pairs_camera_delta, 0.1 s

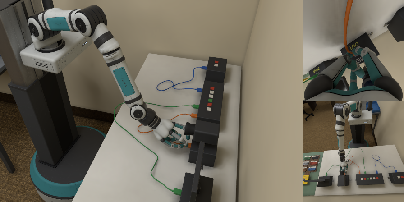R 136 189 1250, 76 60 25, 60 -49 -64, 49, tips 0 28 100, 8 -2 146, 20 28 147, -20 28 147, -9 -3 146. Base. Camera 1012, 0 -75 -66

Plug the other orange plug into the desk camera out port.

position x=+12 y=-1 z=-4 rotation rx=-0.4 ry=+0.5 rz=-0.9 grip=+1 thumb thumb_x=+0 thumb_y=+0 thumb_z=+0 index index_x=-15 index_y=+8 index_z=-10 middle middle_x=+0 middle_y=+0 middle_z=+0 ring ring_x=+0 ring_y=-1 ring_z=+0 little little_x=+15 little_y=+10 little_z=-10 | base forward=+0 left=+0 turn_left=+0.0
